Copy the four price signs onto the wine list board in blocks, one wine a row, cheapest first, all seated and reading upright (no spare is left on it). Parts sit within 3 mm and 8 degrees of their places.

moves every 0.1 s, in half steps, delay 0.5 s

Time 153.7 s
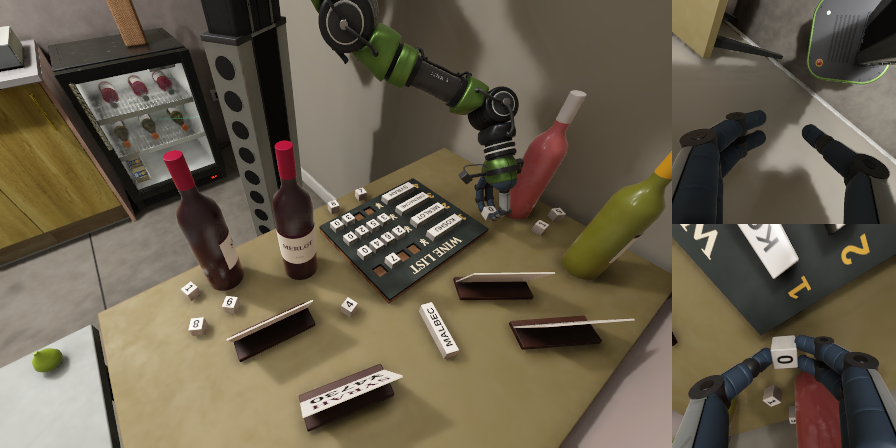C546 R589626384517598496495505600020t500482644i512519646m488519646e502534419 L509585527530595487413532537036t500527645i512474646m488474646e427508551

R369496408500614502500
R369506414500614500500
R371512424500614500500
R380520440500612500500
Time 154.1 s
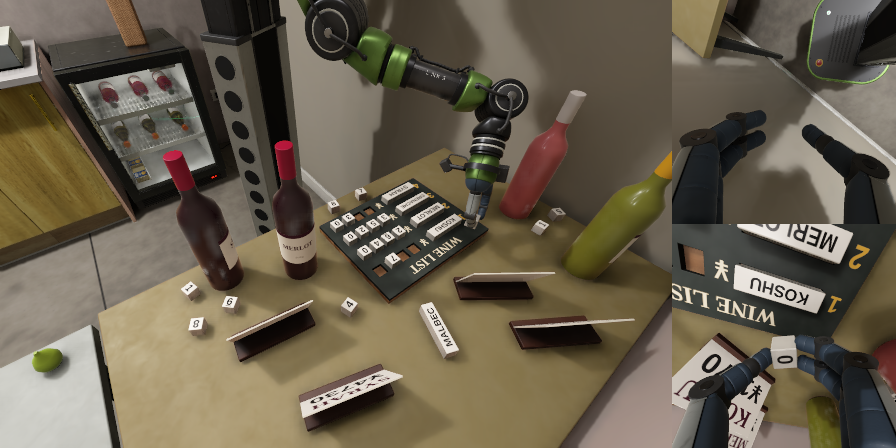C546 R570618369511598486560505580020t500482644i512519646m488519646e497537416 L509585527530595487413532537036t500527645i512474646m488474646e427508551

R393526458500612502500
R409532479502610502500
R428536498502608502500
R451536518502592502500
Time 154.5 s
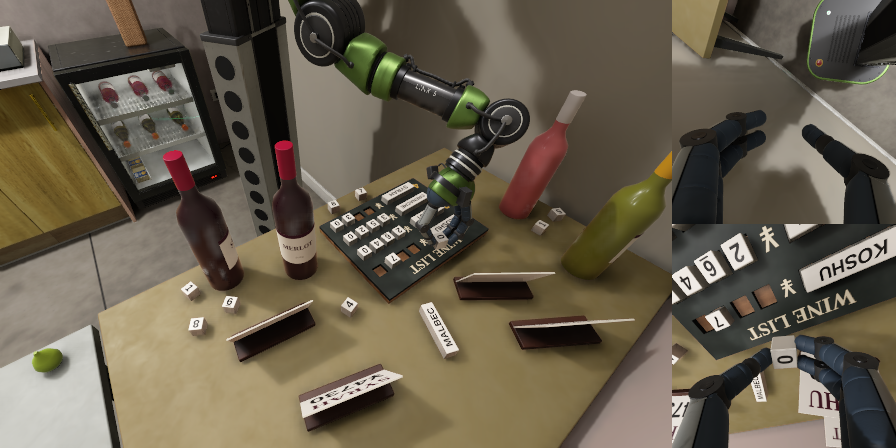C546 R548617352500598483597504523020t500482644i512519646m488519646e494536407 L509585527530595487413532537036t500527645i512474646m488474646e427508551

R469528525500570502500
R485518523500540500500
R492508512500518500500
hold
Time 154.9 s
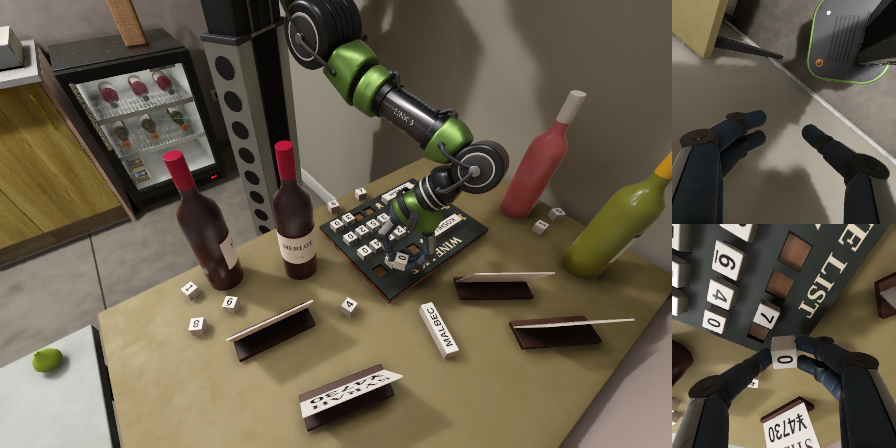C546 R528622344489599487590504456020t500482644i512519646m488519646e491534397 L509585527530595487413532537036t500527645i512474646m488474646e427508551

R500498502
hold
hold
R498500500496498496500
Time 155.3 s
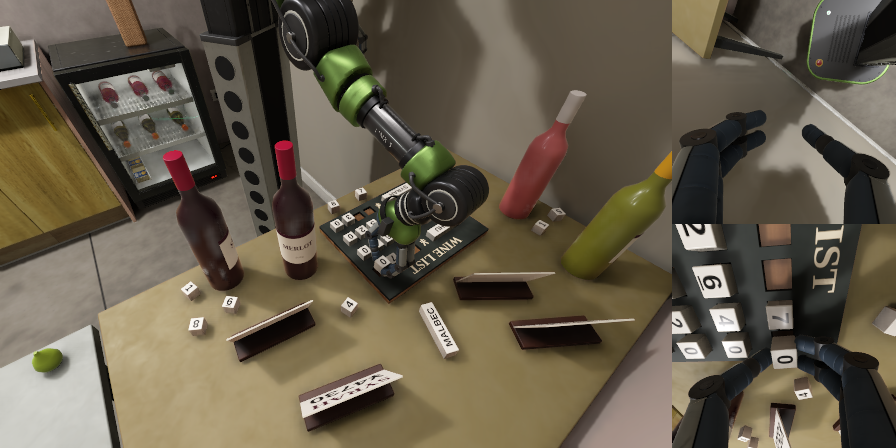C546 R521628347484598494560505420020t500482644i512519646m488519646e489533392 L509585527530595487413532537036t500527645i512474646m488474646e427508551

R498502500494498494500
R498506500494498496500
R498508500496498498500
R498512502
R500512502
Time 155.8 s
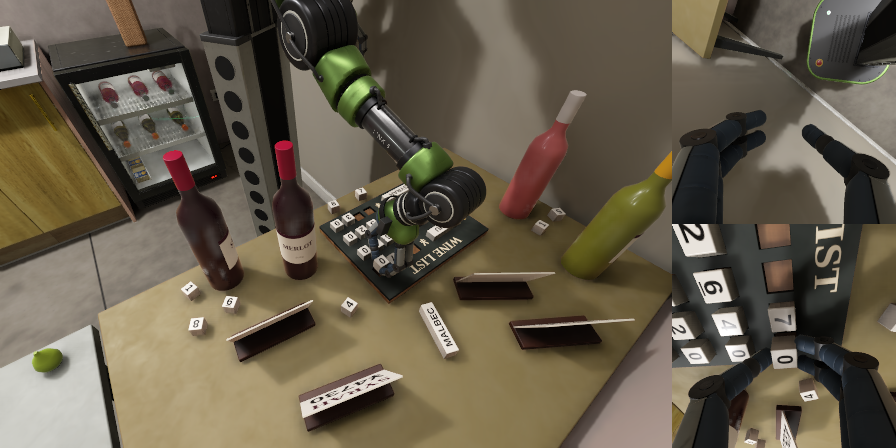C546 R521628347483598495558505419020t500482644i512519646m488519646e489533392 L509585527530595487413532537036t500527645i512474646m488474646e427508551

R500508500
hold
hold
R498502502t500506498
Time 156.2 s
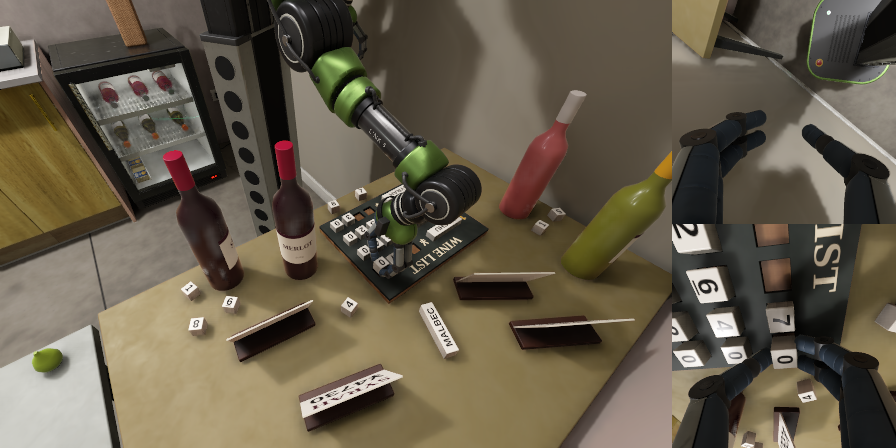C546 R521629347486599491559502420020t500482644i512519646m488519646e488535394 L509585527530595487413532537036t500527645i512474646m488474646e427508551

Rt500503499i500497499m500497499
Rt500499500i500501500m500501500
R498500502500502500500t500499500i500502500m500502500
R496490500500510500500t500498500i500503500m500503500
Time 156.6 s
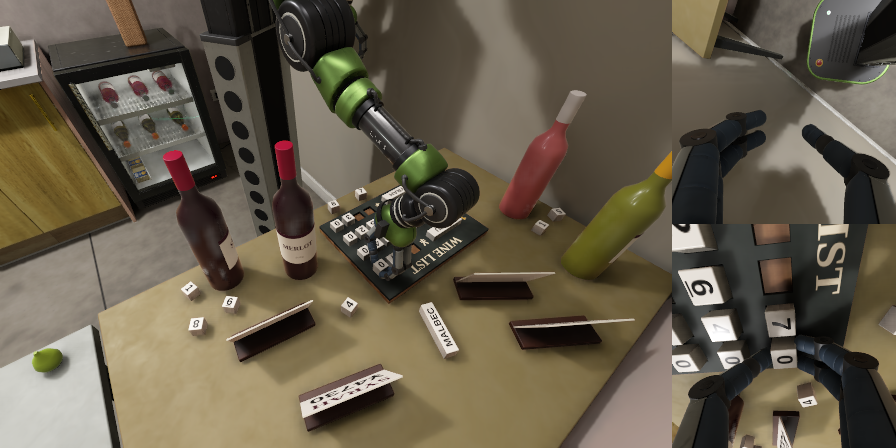C546 R521631347486599491560501420020t500482644i512519646m488519646e488534393 L509585527530595487413532537036t500527645i512474646m488474646e427508551

R494478496500522500500t500497500i500505501m500504500
R489466480500540502500t500494500i500506500m500505500
R485460462500556502500i500504501
R474456441500572502500t500496501i500503501
R463454423500582500500
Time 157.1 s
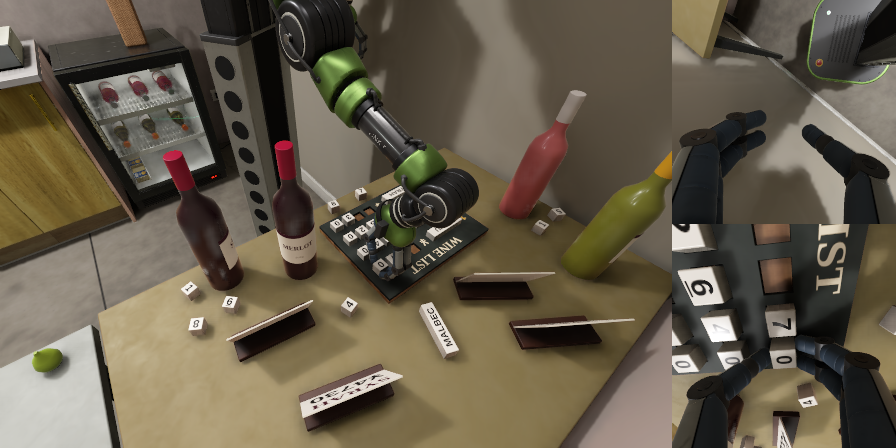C546 R521631347486599491560501420023t500480645i512519645m488520646e488534394 L509585527530595487413532537036t500527645i512474646m488474646e427508551

R447448412500592500500m500501500
R435442406498598500500
R415436411498602500500
R399434417498602500500
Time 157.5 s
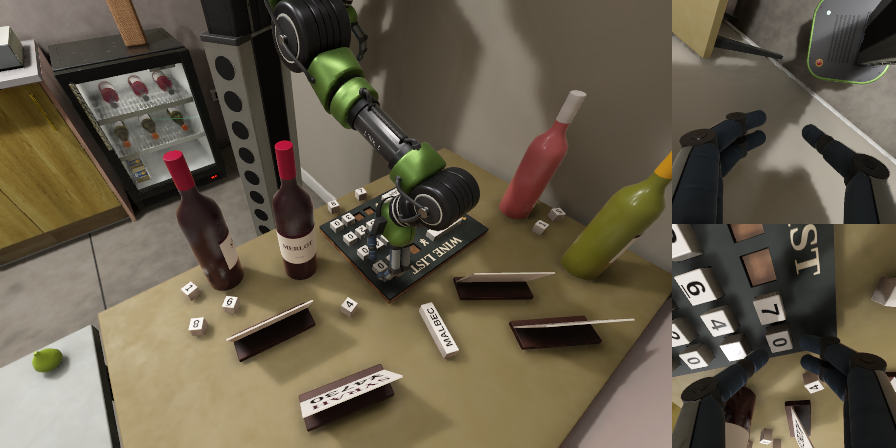C546 R519626344484599494542501409033t500475645i512525646m488525646e487534391 L509585527530595487413532537036t500527645i512474646m488474646e427508551

R382434432500602500500
R368436446500600500500
R357442465500596500500
R351448477498592500500
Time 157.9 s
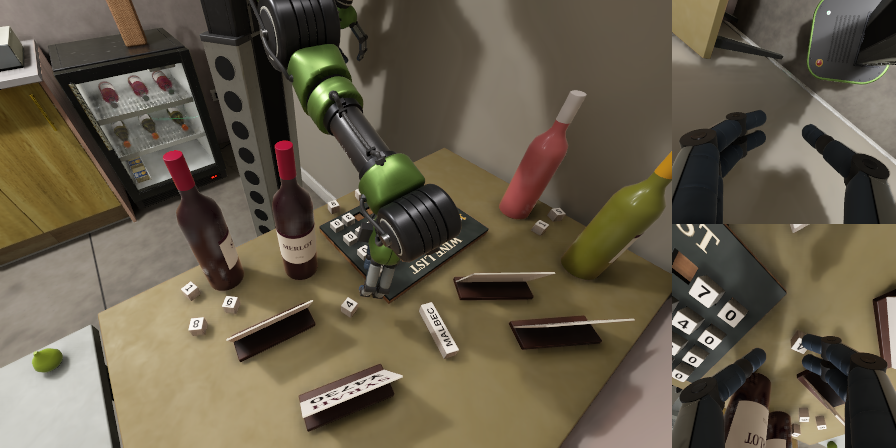C546 R511617329483598503489501401036t500473646i512526647m488526646e482530381 L509585527530595487413532537036t500527645i512474646m488474646e427508551

R346458491500586498500
R344466501500582498500
R342478511500578498500
R345492519500574500500
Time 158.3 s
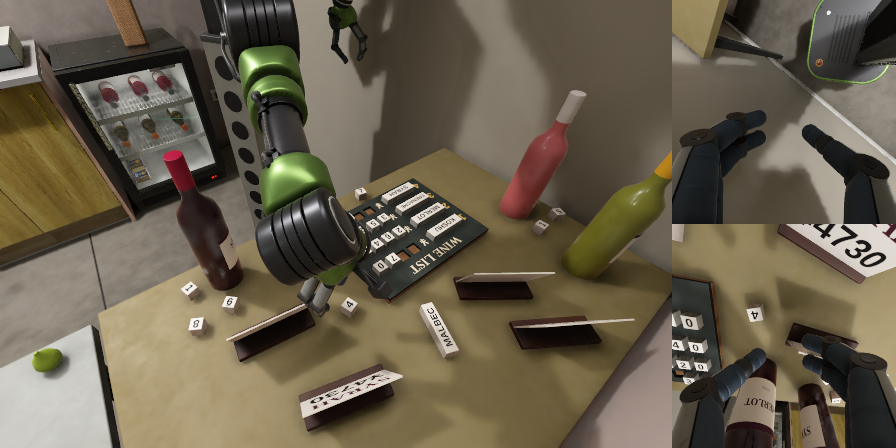C546 R492606316488599513432501426037t500473646i512526647m488526646e468531378 L509585527530595487413532537036t500527645i512474646m488474646e427508551

R351510529500568500500
R361526537500564500500
R379546544500558500500
R400566549500554502500
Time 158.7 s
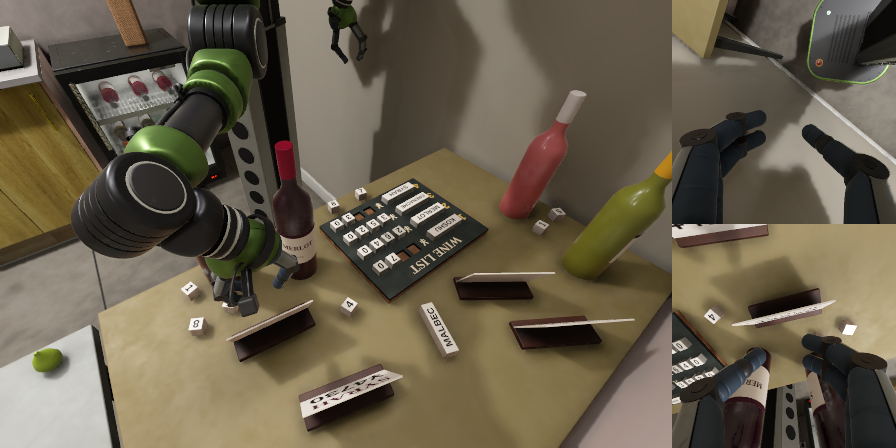C546 R465598313498599517404503473037t500473646i512526647m488526646e454536384 L509585527530595487413532537036t500527645i512474646m488474646e427508551

R426586555500546504500
R450596554498542506500
R472600553498534506500
R486596549498530506500
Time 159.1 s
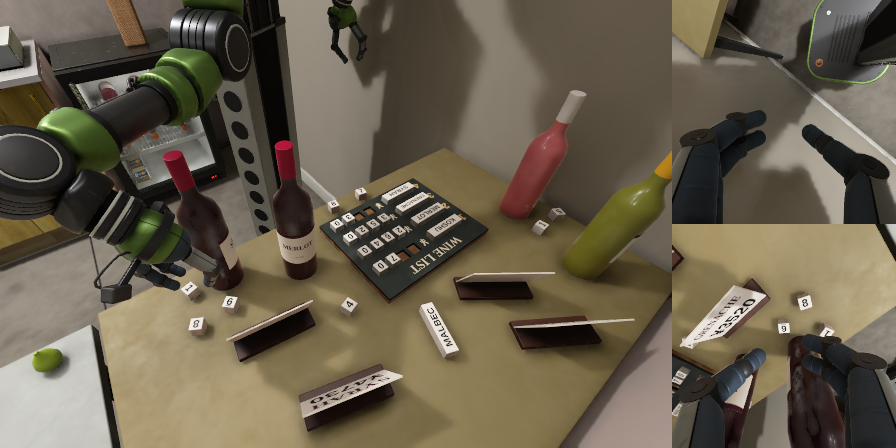C546 R438599316506599516401504516037t500473646i512526647m488526646e445539392 L509585527530595487413533537036t500527645i512474646m488474646e427508551

R497580538498520506500
R503558528498514506500
R505532516
R502514508500504502500
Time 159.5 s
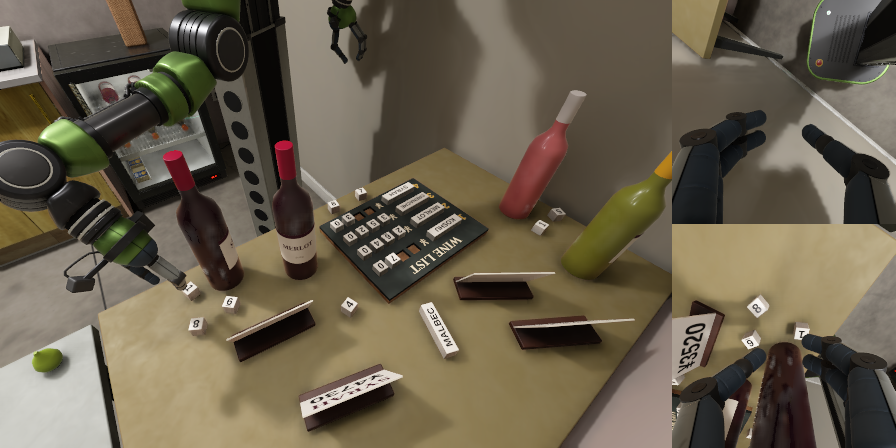C546 R423613325510599514411503545037t500473646i512526647m488526646e442541400 L509584527530595487413533537036t500527645i512474646m488474646e427508551

hold
hold
hold
hold
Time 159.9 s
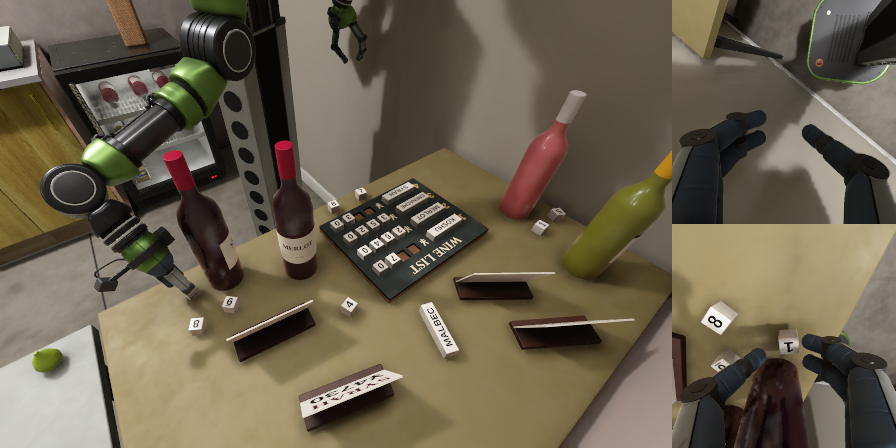C546 R421628332509599511419501558037t500473646i512526647m488526646e443543406 L509585527530595487413533537036t500527645i512474646m488474646e427508551

hold
R504498500
hold
R504498502
hold
R502498502
hold
